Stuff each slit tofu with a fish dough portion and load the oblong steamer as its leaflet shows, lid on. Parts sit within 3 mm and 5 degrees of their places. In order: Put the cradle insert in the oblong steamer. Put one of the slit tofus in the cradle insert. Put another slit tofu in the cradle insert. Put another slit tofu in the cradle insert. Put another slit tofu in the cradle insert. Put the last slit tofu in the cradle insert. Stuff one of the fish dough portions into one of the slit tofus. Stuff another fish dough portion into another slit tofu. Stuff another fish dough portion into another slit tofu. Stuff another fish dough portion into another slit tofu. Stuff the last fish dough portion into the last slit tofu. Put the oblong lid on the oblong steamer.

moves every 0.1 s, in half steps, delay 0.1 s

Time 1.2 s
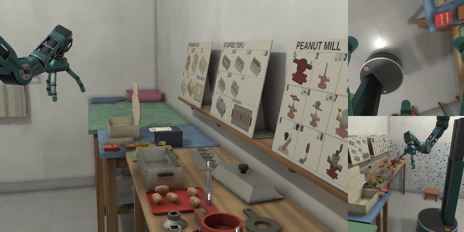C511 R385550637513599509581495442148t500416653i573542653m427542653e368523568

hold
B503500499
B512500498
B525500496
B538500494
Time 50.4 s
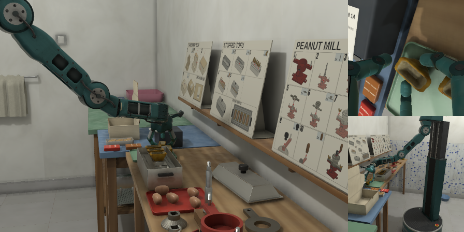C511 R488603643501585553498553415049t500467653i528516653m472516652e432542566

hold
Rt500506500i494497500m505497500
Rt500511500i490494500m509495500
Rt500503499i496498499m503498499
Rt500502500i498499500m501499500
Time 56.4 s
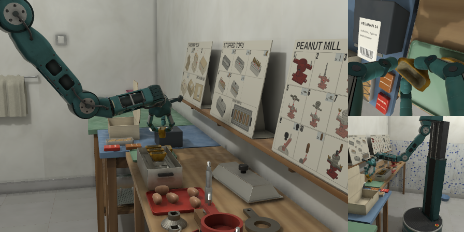C511 R488585637509585552487553416030t500477652i520511652m479512652e425550561

R506468391502540500500
R507484387500540500500
R507492389500540500500
R506494393500542500500
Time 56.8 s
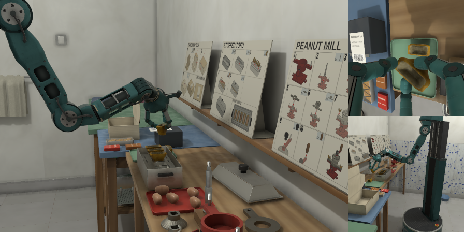C511 R489578615523585548464553423030t500477652i520511652m479512652e413558550

R506494395500542500500
R506494395498542500500
R508494396498542500500
R508494396500540502500
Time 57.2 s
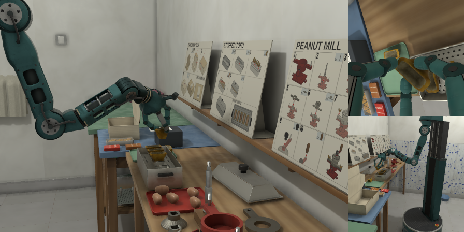C511 R490577593536584540444553437030t500477652i520511652m479512652e402562543

R506492393500540500500
R506492391498542500500
R507494389498542500500
R509498390498540500500
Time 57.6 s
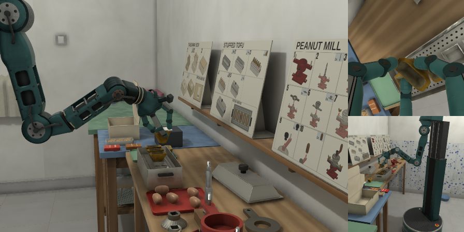C511 R492575568546584527426553459030t500477652i520511652m479512652e393564538

R508508392498536500500
R505524407498532500500
R504544434500526502500
R501556464500520502500
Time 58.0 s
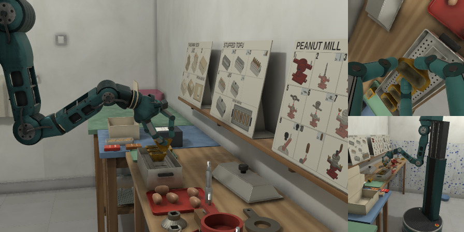C511 R493578550551585516419553475030t500477652i520511652m479512652e389565537

R501552486498514500500
R500538498498508500500
R500518500
hold
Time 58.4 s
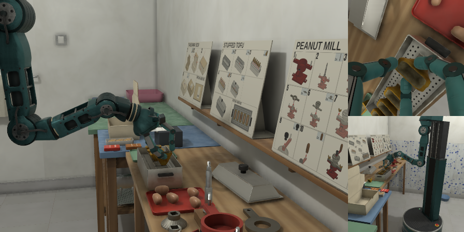C511 R493587547552585512417553482030t500477652i520511652m479512652e385565537

hold
hold
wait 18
R500504498502500500500
R501510496504502501500
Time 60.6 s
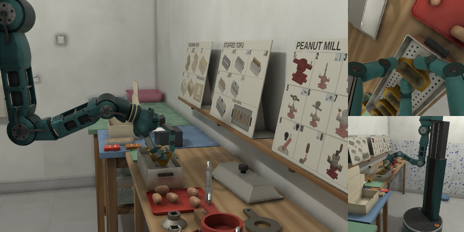C511 R493587547552585512417553482030t500477652i520511652m479512652e385565537

R499520496504502503500
R498526498
R500524500
R500518500
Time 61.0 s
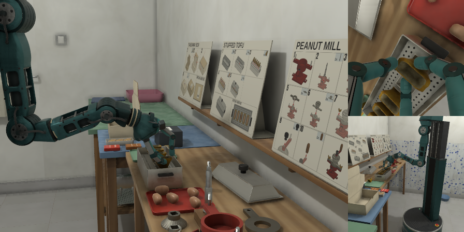C511 R493591546551585513416552484030t500477652i520511652m479512652e384565537

R500510500
hold
hold
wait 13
R500498502t500498501i501500500m500500499
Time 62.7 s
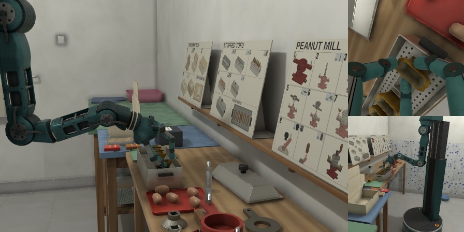C511 R493593546551585513416552483030t500477652i520511652m479512652e384565537

Rt500494501i505503500m496502500
Rt500492501i507504501m494503501
R500486500t500493500i506504500
R500472500
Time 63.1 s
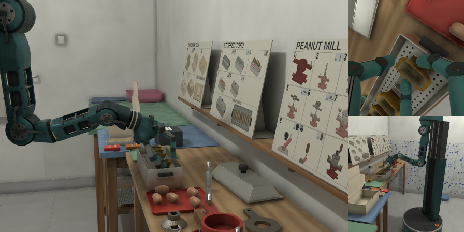C511 R493593547551585513416552483041t500471653i525514652m475515652e384565537

R500458500i502501500m498501500
R500458500
R500470500
hold
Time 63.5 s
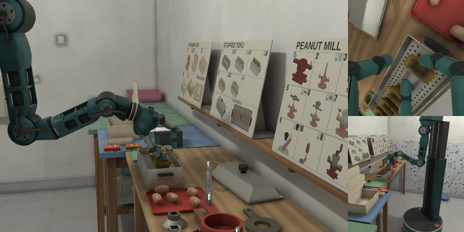C511 R493585547551585513416552483047t500468652i527516652m472516653e386565537

hold
hold
R503492529491486496500t500494500i505503500m495503500
R503484562481468494500t500489500i510506500m490506500
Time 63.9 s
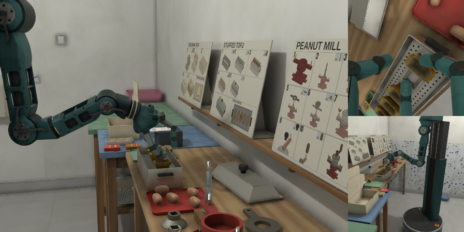C511 R493584547551585513417552483047t500468652i528516652m472516653e386565537

R503480590469450494500t500485500i514508500m487508500
R502482606461436493500i510506500
R502488616455426491500
R502492620451420491500
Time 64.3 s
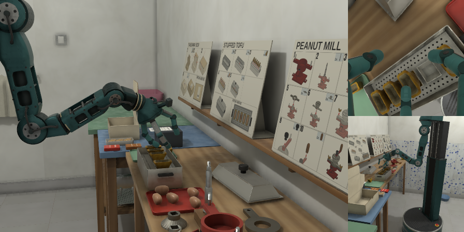C511 R494581566550586511433547442077t500453652i540523653m460523653e391565538

R502494620449418490500
R502496618449416488500
R502498618449416490500
R502502618451416491500
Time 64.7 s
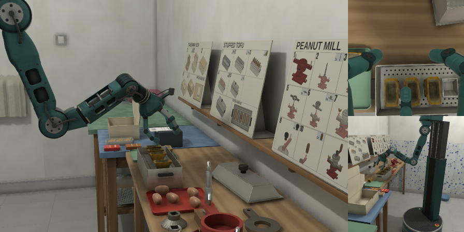C511 R494580593551586508490515402079t500452652i541524653m459524653e408560548

R503510615453420491500
R502522608457426492500
R501534592463440493500
R500542573471452494500
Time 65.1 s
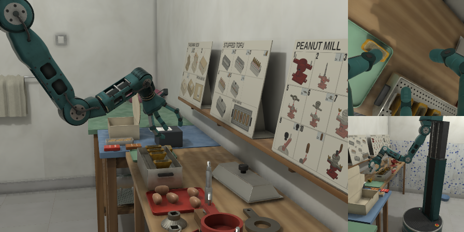C511 R495583613552585508536486408079t500452652i541524653m458524653e417554558

R500542553480466496500
R501536539488478498500
R500522520
hold
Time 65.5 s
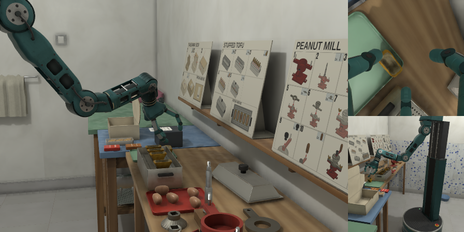C511 R495591624553585507554473420079t500452652i541524653m458524653e422549566

R500500500500500500500
hold
hold
R504516501
R506532501
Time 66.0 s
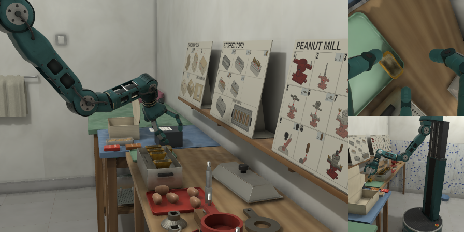C511 R496592624553585507554473420079t500452652i541524653m458524653e422549567

R506542499
R506540499500498500500
R506534501
R506524501
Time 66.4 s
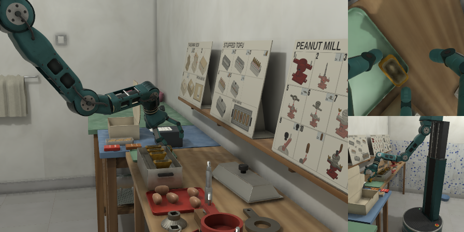C511 R497600624552585507555473421079t500452652i541524653m458524653e423548567

R502512500
hold
hold
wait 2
Rt500506500i496497500m504497500
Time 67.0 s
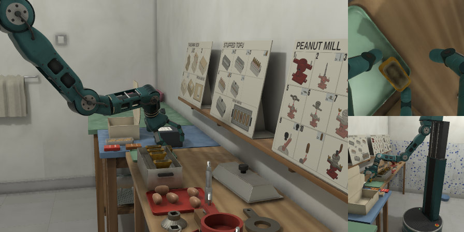C511 R497602624552585508555473421079t500452652i541524653m458524653e423548567

Rt500510500
Rt500505500m504497500
Rt500505500i496497500m505497500
Ri496497500m505497500
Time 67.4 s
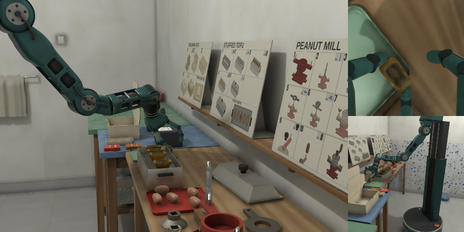C511 R497602624552585508555473421067t500460652i537521653m463521653e423548567

Rt500501500i499499500m502499500
Rt500502499i498499499m502499499
Rt500504499i497498499m504498499
R500498500
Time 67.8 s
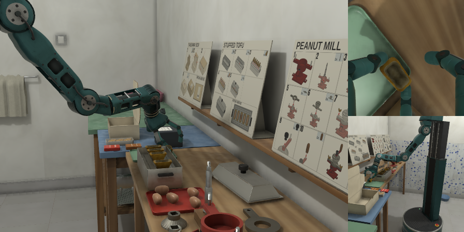C511 R497602624552585508555473421063t500461652i534520652m465520653e423548567

R500496500t500503500
R500484500t500502500
R500464500500502500500
R500444498500510500500
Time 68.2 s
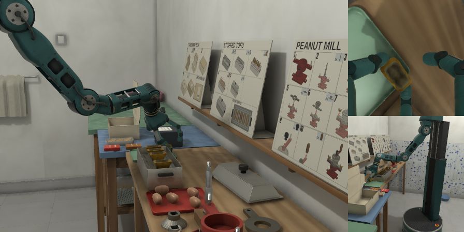C511 R497600624552585508555473421060t500462652i532519652m465520653e423548567

R500428492500522500500
R498424479500532500500
R495432462500538500500
R494448448500540500500
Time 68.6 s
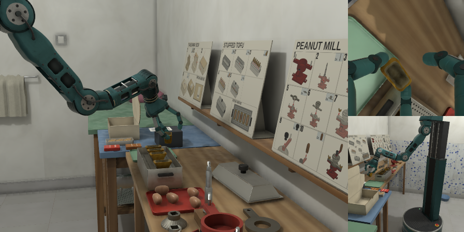C511 R497585621553585499541473413060t500462652i532519652m466520653e423548568

R494466438500540500500
R494480434500538500500
R493490431498538500500
R493496431498540500500
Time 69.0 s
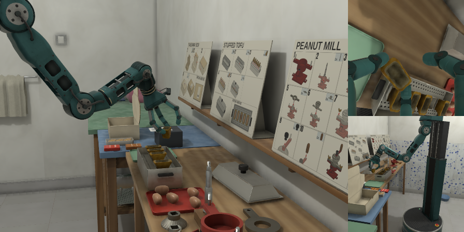C511 R495579608551585485516474405060t500462652i532519652m466520652e420551565

R494498434498540500500
R494498436500540500500
R494498436500540500500
R494498436500540500500
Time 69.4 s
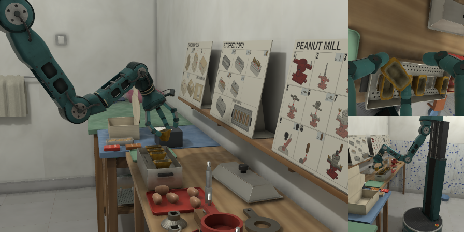C511 R494578594544585472488474404060t500462652i532519652m466520652e417554561

R494498436498538500500
R494500436498538500500t500503499
R494498434500540500500
R495498432500540500500
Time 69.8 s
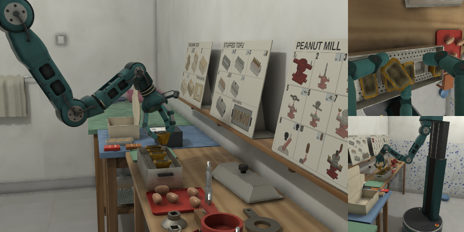C511 R492578578533585459459474412059t500463652i532519652m466520652e415556557

R495498428500538502500
R495502428498538502500
R495504430498536500500
R494512436498532500500
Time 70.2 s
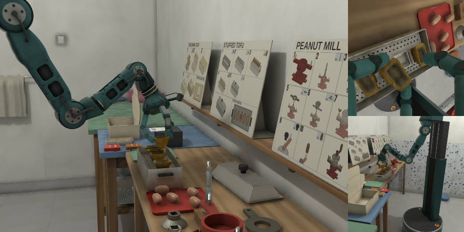C511 R490578565522585452440473425059t500463652i532519652m466520652e416556554

R494522444500528500500
R496532458500524500500
R498536479500518500500
R499530494498510500500
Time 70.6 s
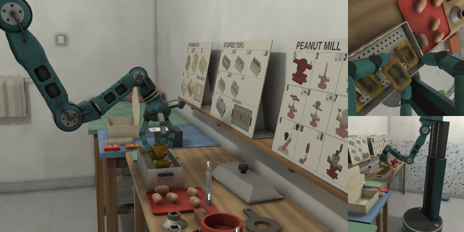C511 R489583555513585449427474437059t500463652i532519652m466520652e414558550

hold
R500504502
hold
hold
R502504502499500504500
